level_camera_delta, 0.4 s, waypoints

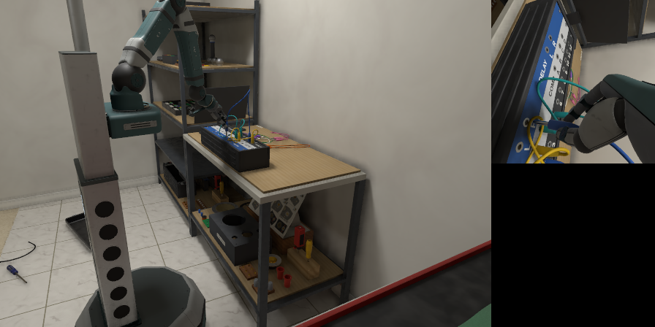R -91 370 1527, 59 81 -2, 9 -4 100, 1, tips 18 35 124, 18 57 125, 7 45 62. Base. Camera 1339, 0 35 94, 100 0 0

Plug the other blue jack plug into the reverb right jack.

R500500500500500500499t504522491i502478490m500500500 B500500500
